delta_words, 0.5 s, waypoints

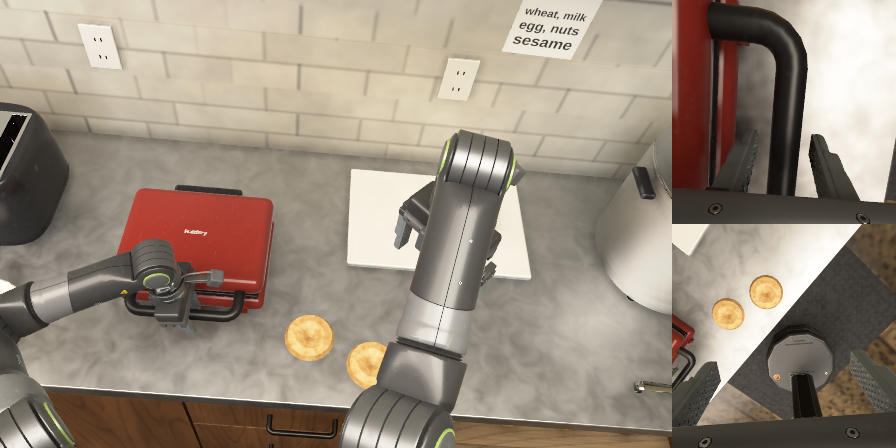R 183 671 410, 0 100 0, 67 0 -74, 110. L -201 1063 518, 18 98 3, -5 4 -100, 43. Camera 1137, 6 81 58, 100 -8 0

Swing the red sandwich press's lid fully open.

R right 0 L up 3 close 26
